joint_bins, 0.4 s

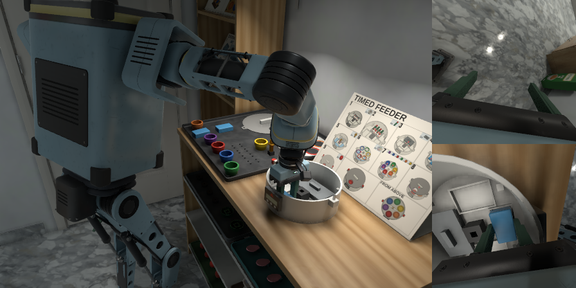R joints 70 103 -104 118 72 -47 -44, 190 -531 832, 0 0 -100, -91 41 0, 41. L joints 29 18 -119 36 -91 45 -122, -17 321 458, -62 17 -76, -26 87 41, 110. Torso joints 495. Base. Camera -585 -829 1454, 71 52 -47, 58 -81 -1

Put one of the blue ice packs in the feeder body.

127 126 127 126 127 130 129 82 128 128 128 128 128 128 128 255 128 128 128 128
